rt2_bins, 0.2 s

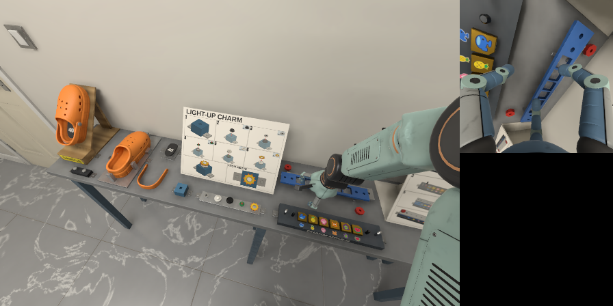R 484 20 82, 29 2 -96, 95 -12 29, 82, tips 0 -49 146, 42 24 146, -43 24 147. Base. Camera 47 230 730, 63 17 -76, 26 -97 0

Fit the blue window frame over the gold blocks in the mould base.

0 154 111 127 123 147 137 108 128 128 128 128 128 128 128 128 128 128 128 128
